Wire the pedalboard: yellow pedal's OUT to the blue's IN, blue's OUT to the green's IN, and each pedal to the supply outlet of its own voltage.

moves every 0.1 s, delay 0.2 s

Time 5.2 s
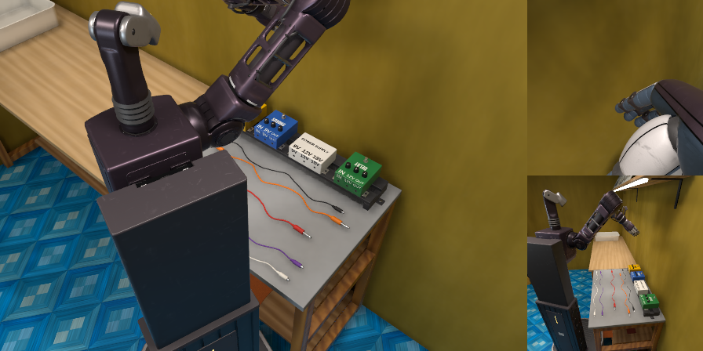C547 R510650533493558582592536482081t513490603i518589604m503590605r489590602l476588586e529600451

Rm500499500
Ri498500500m500487500r500493501l500499501
Ri497500500m500460488r500468497l501483506
Ri496500500m501453471r501447476l505456499
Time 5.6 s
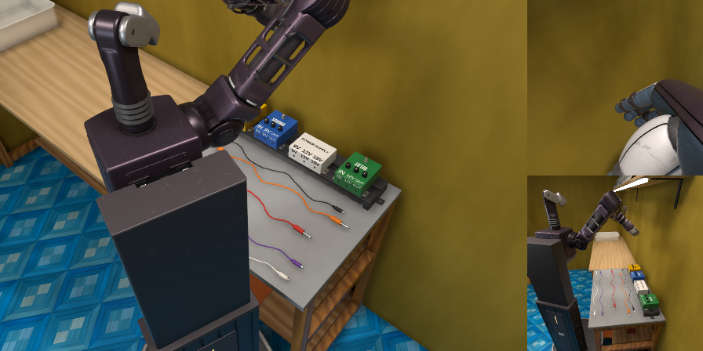C547 R509650532494558582592536482081t513490603i517589604m503587605r489589602l476588586e529600451

Ri497500500m502463460r502453458l506447476
Ri498500500m502483468r502475461l504463460
Rr500496477
Rr500500490l500501485
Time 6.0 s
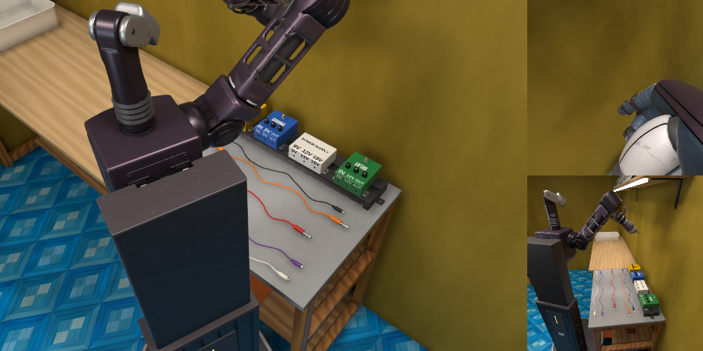C547 R509650532494558582592536482061t513490603i513589604m505538568r491534566l482533568e529600451

Rr500500495l501501495
R503509495496502505500t500508501i499492501
R511527486488504513500t500512496i500488496e513509493
R518543478484507518500t500512495i500489495l500500499e515511490
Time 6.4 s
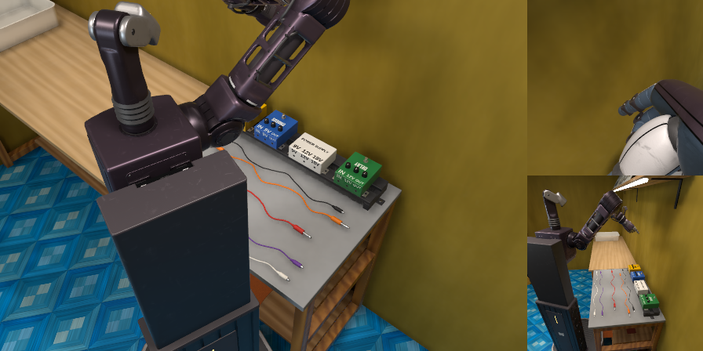C547 R510652532493559581591538480058t513491604i513587604m505536563r491534556l482533551e530601451

R522552473484511518500t500512488i500488486e517515491
R523556470486513514500t500511489i500490490e517518494
R523558470488515511500t501512492i501490493e516518497
R522558470490516509500t501511496i501491498e513516501
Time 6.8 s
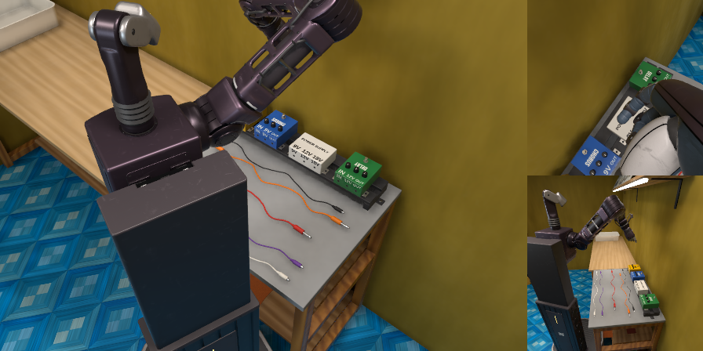C547 R518672522487572568576551460033t513508594i513569593m505536563r492534556l482533550e536607447

R522558471491517507500t500508498i501492498m500500499r500500499l500500499
R523559471491517505500t500503500i500496500l500499500
R523558471492518504500l501500500
R522558472492519502500
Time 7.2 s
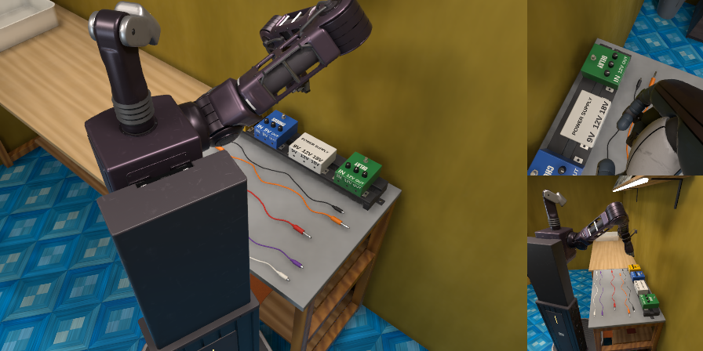C547 R528696509494579561558552438018t513518590i514560591m505536562r492534555l482533550e541613449

R522558472491520501500t500500499i501496499
R522558472490520500500t500501500i500500499
R522558472490521499500i500501500
R521558473489521497500
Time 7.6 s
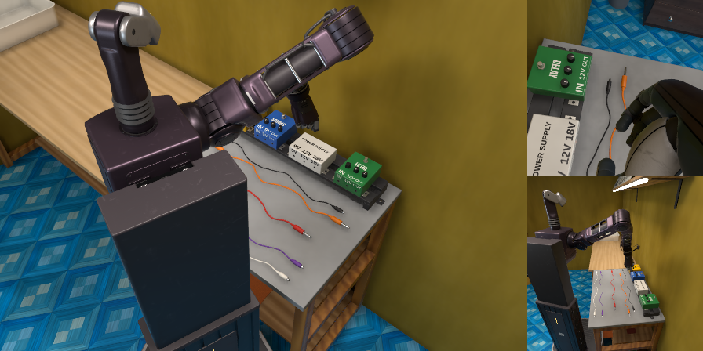C547 R538720498507586551537545419017t514518590i514558591m505536562r492534555l483533550e545623456

R521559473488522496500
R521561473487522495500
R520561474486522494500
R519560476483521493500
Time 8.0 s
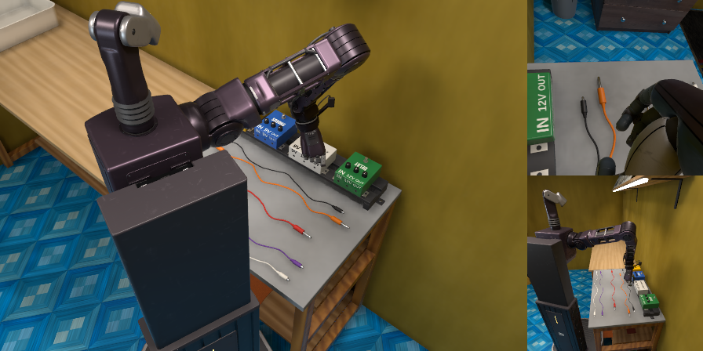C547 R548745486523592532512530405017t514519591i514561591m505536562r492534555l483533550e547641467

R517560479481519492500
R513556483483515491500
R507546489487509493500
R502529495492504495500
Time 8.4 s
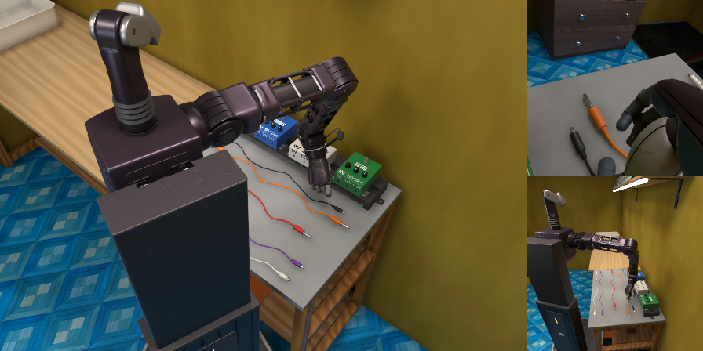C547 R556767477536593504490509401017t514519591i514561591m505536562r492534555l483533550e545661473

R499514499
hold
hold
hold
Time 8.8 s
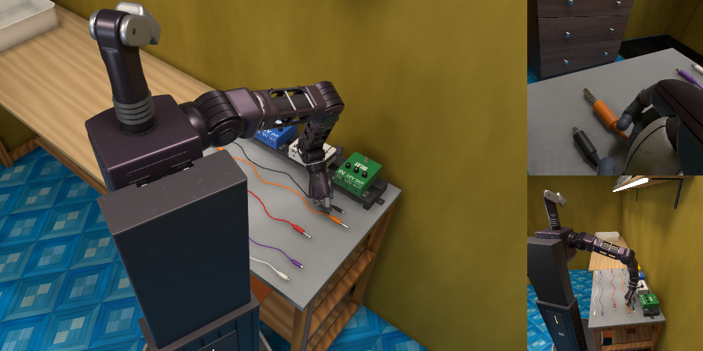C547 R557777475542591493484499401017t514519591i514561591m505536562r492534555l483533550e540679475

hold
hold
R498499500
hold
hold
R499499500
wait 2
R504500499
R508502498500501500500
R511505496
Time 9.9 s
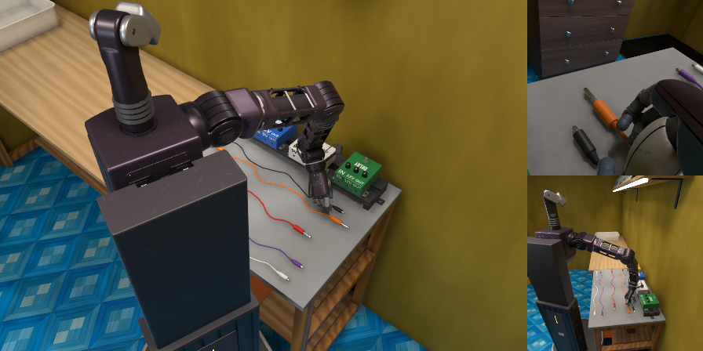C547 R557777475542591493484500401017t514519591i514561591m505536562r492534555l483533550e540679475

R510508496500501500500
R508510497
R504512499
R501513499
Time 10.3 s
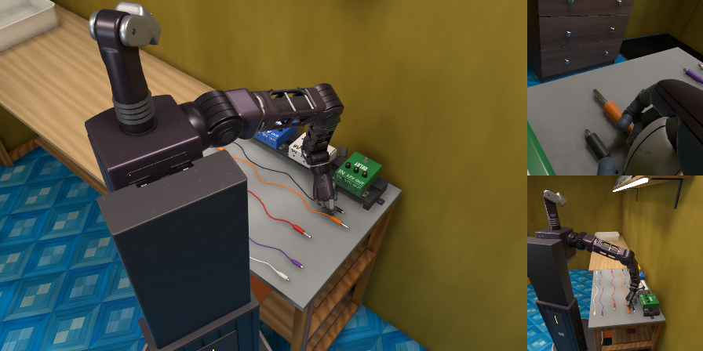C547 R561779474541591492483499401017t514519591i514561591m505536562r492534555l483533550e539681474

R500512500
R499507500
hold
hold
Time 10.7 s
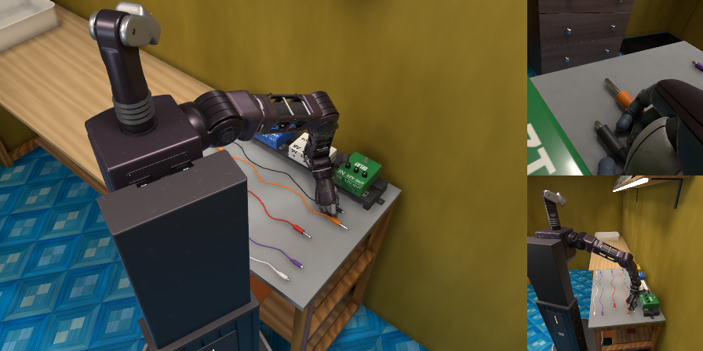C547 R562784474541591492483500402017t514519591i514561591m505536562r492534555l483533550e537687474

Rt499499500
Rt500504500i500496500
hold
R499501500i500496501
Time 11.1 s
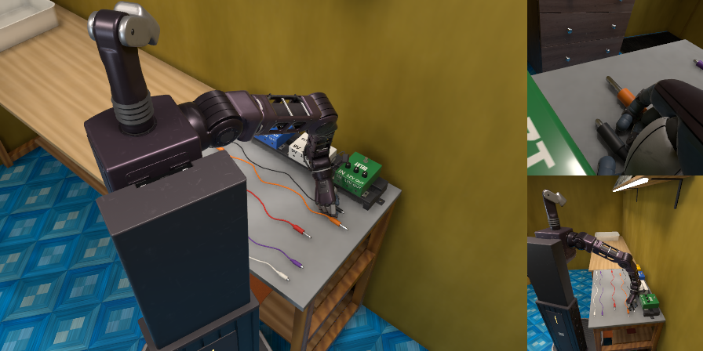C547 R562785474542591493483500401017t514519590i514560591m505536562r492534555l483533550e537687474

R499500499i501496501
Rt499503501i500496501
Ri500496500
Rt499497500i500495500
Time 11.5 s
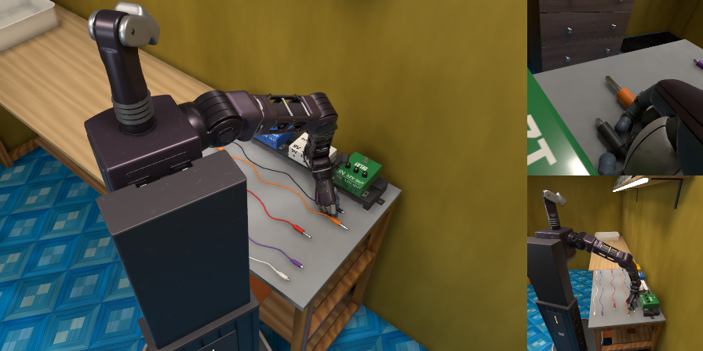C547 R562785474541591493483500401012t515522590i515556591m505536562r492534555l483533550e537687474

Ri500495500
Ri500495500
Ri500495501
Ri501495500
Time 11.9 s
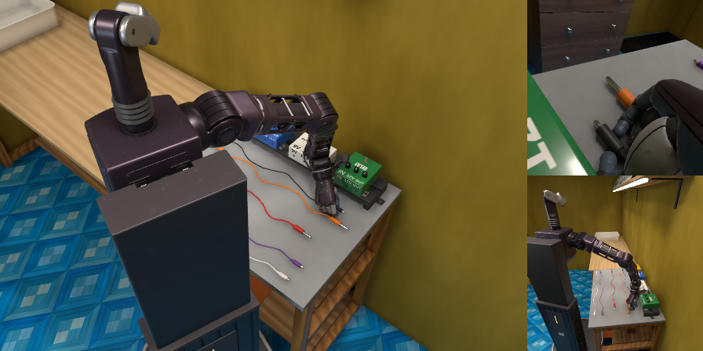C547 R562785474541591493483500401009t515521590i515550591m505536562r492534555l483533550e537687474

Ri501495500
Ri500499499
Rt500504500i500497498l500500499
Rt500508498i501495496m500500498r500500498l500500498
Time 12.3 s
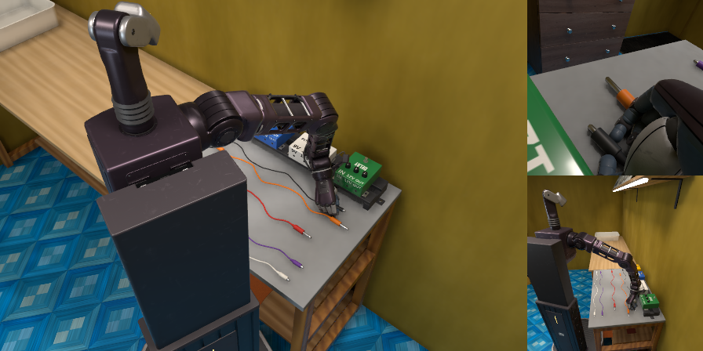C547 R562785474541591493483500401008t514520590i516545592m505536562r492534555l483533550e537687474

Rt500509498i501493496m500500497
Rr500500497l500500498
Rt500507498i502490495m500500497l501500498
R499499499t500503499i501495498m500500499r500500499l500500499
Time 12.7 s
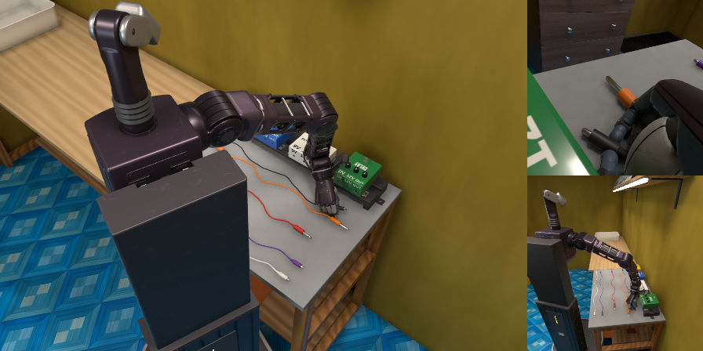C547 R562785474541591493483500401003t515525590i516545591m505536560r492534553l482533548e537687474

Rt500499500i500500499m500500501r500500501l500500501
Rt500497499i500502499
Rt500495500i500503499
Rm500500501
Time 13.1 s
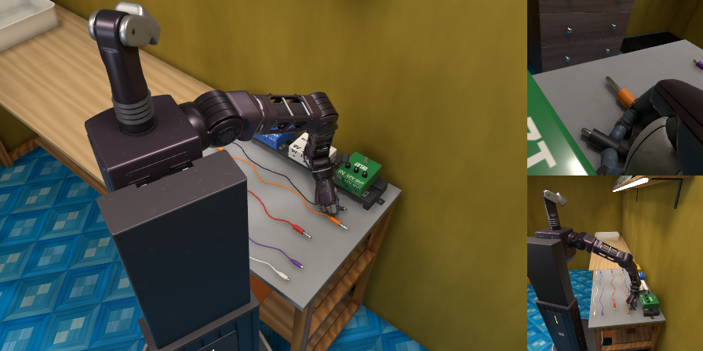C547 R562784474541591493483500401003t515525590i516545592m506536558r492533552l482533547e537687474

hold
Rt499498500
hold
R499499500
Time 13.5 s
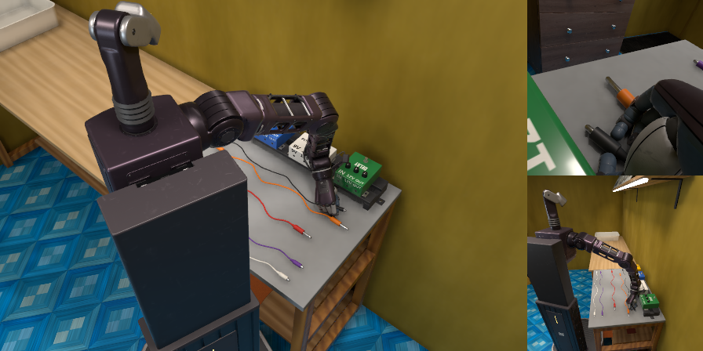C547 R562785474541591493483500401009t515521590i516548591m506536560r492533553l482533548e537687474

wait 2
Rt500503500i499506500m500500501r500500501l500500501
Rt501505500r500500502
Ri499505501m500500502l500500501
Rt500502501
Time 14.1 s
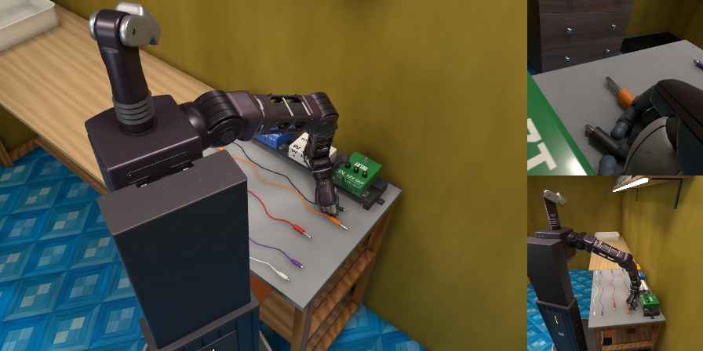C547 R562785474541591493483500401010t514521590i515551591m506536561r492533554l482533549e537687474

hold
hold
hold
R499499499
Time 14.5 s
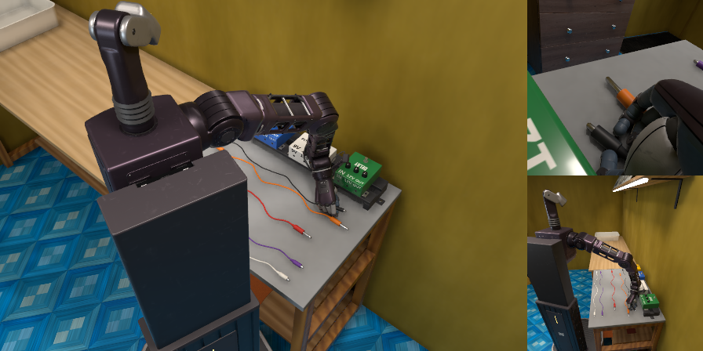C547 R562784474541591493483500401009t515524591i515554592m506536562r492533555l482533549e537687474

hold
hold
hold
R499500499t500505500i500495500l500500501
R500500499
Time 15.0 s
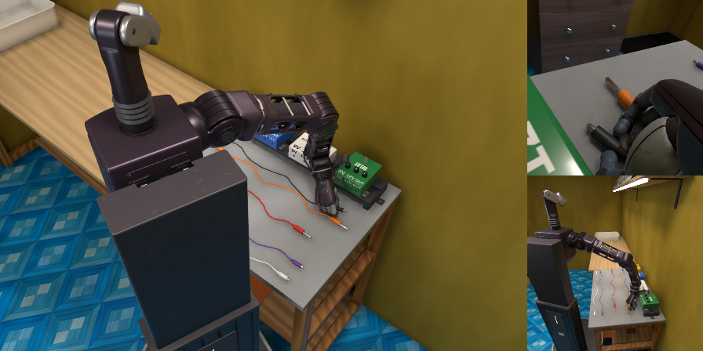C547 R562784474541591493483500401009t514524591i515554592m506536562r492533555l482533549e537686474

Ri501495500
R501500500t500501500i500499500
Rt500500498i501497498l501500499
Rt501504497i501493496m500500498r500500498l501500498
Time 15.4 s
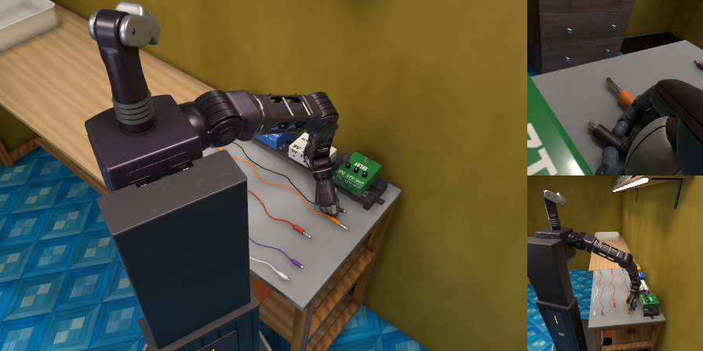C547 R563784474541591493483500401003t514528591i515550592m506536562r492533555l482533550e537687474

R499500499t501507496i502491495m500500497
Rt501504498i501495498r500500497l501500498
Rt500503499i500497499m500500497l501500498
Rm500500497r500500498
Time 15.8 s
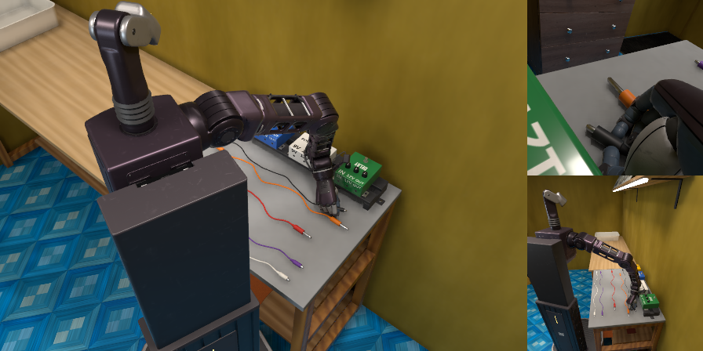C547 R563785474541591492483500401002t515528589i515548591m506536561r492533554l482533549e537687474

Rr500500498l500500498
Rm500500497r500500498l500500498
hold
hold
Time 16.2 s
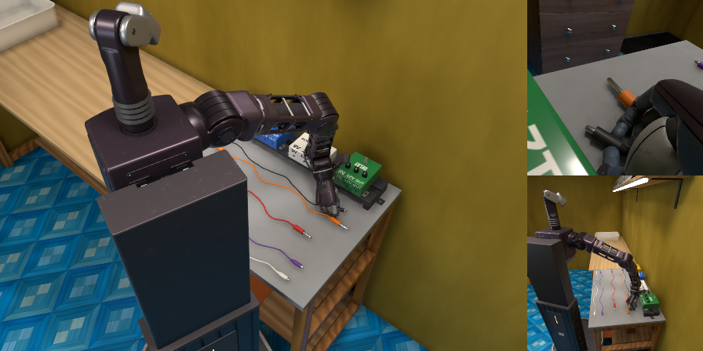C547 R563785474541591493483500401002t514527590i515548591m506536556r492533551l482533546e537687474

R497492498t501503499m500501499r500501499l500501499
R494482496501500499500
R486469496504496497500
R477460500507490496500t501504499r500501499l500501499
R463459510510479495500t501505498i501496498m500501499
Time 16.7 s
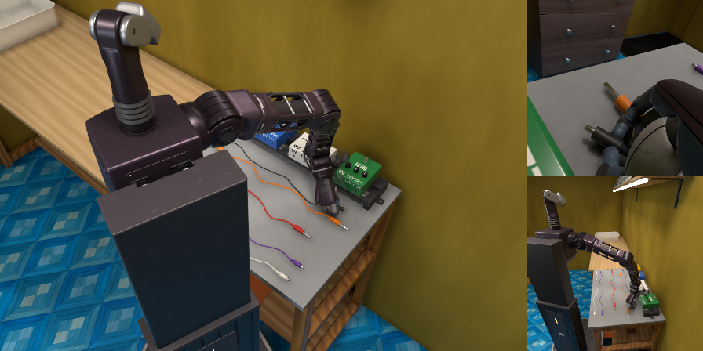C547 R562780473542590494483501401003t515527590i515548591m506537555r492534549l482534545e541678474

R453466522513470496500t501506498i501495498r500501499l500501499
R448477533514464498500t501507497i501494497r499501499
R447486540513461500500t501507497i501493497m500500499r499501499l500500499
R447495545509459502500t501508497i501492496
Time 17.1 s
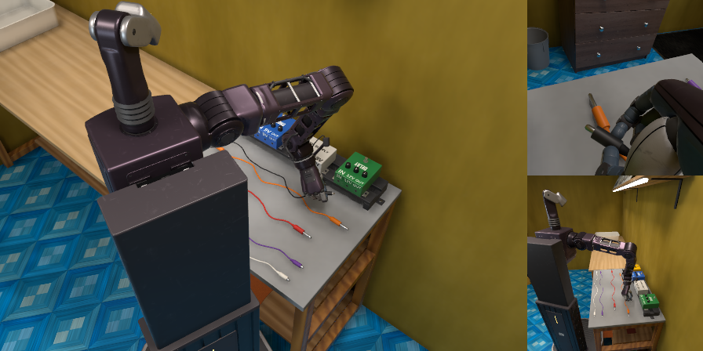C547 R547765479545587522516516403003t515528590i516548591m506538554r492535548l482535544e544666474

R450501546505459503500r500501499
R457509545500461503500t502509496i502491495e486523511
R465515542497466501500e484523512
R479518532496477500500
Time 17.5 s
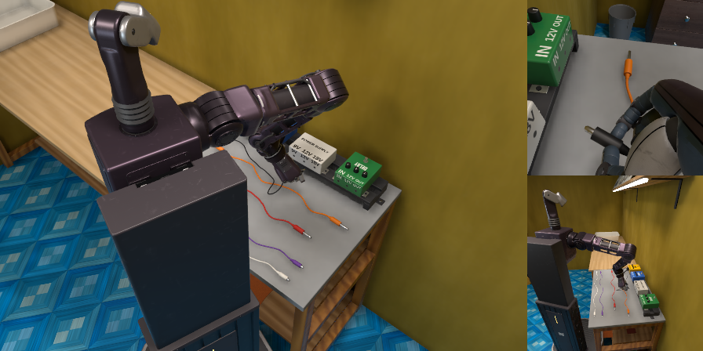C547 R526763498521584550564527428002t515528590i515548591m506538553r491536547l482535543e540674477

R492519520496488499500
R499513509498495500500
hold
Rt501508497i500493496
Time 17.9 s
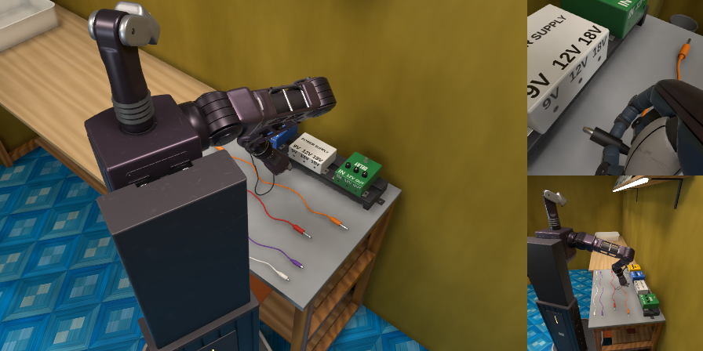C547 R519771509507587549581524447002t515528590i517547591m506538553r492536547l482535543e535681480

Rt501505499i500495498
Rt501504499i500496498
Rm500500501
Rr500500501l500500501
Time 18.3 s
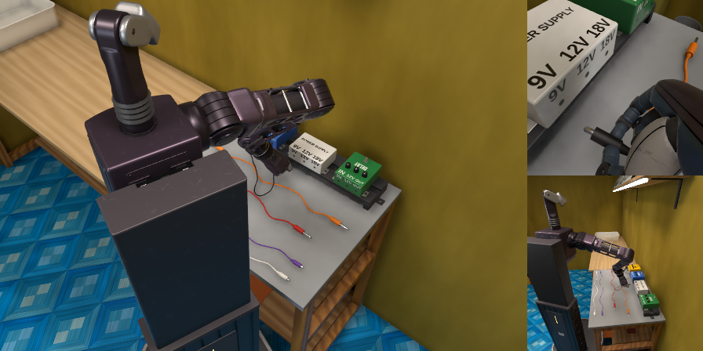C547 R519771509506587549582524448002t515528590i515548592m506538553r492536547l482535543e535680480

hold
R502499500
R506499502499502500500
R511498505
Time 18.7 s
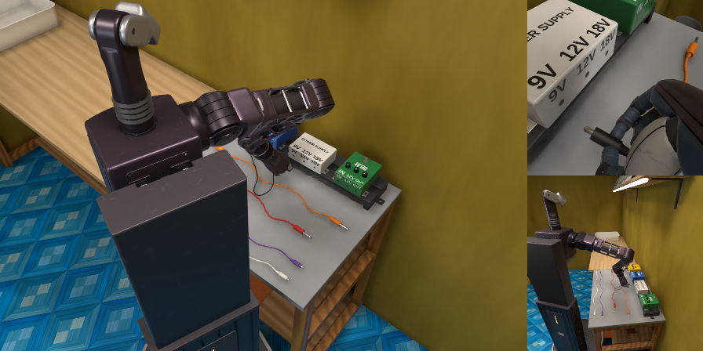C547 R519771509506587549582524447003t515528590i515548592m506538554r492536548l481535543e535680480

R513498510499502501500
R512499511
R508499508
R504499505
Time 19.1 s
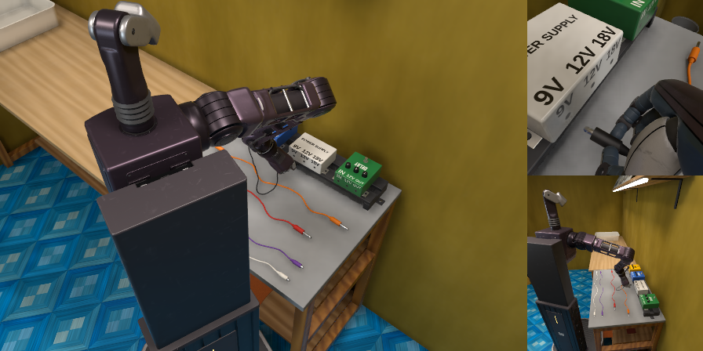C547 R523771512507587548580524445003t515528590i515548592m506538554r492536548l481535544e536678480

R503499504
hold
hold
hold
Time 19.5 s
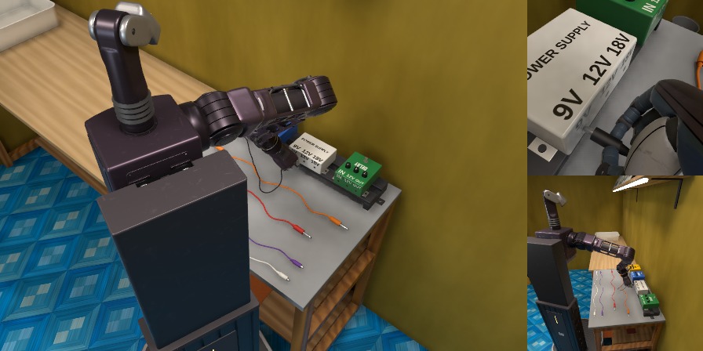C547 R525771514506588548580524445003t515528590i515548592m506538554r492536548l481535544e536678480

hold
R499499501500502500500t501507497i501493497r500499500
R499498502499504500500t502511494i502490494
R500498503499504500500i502489494r500500499
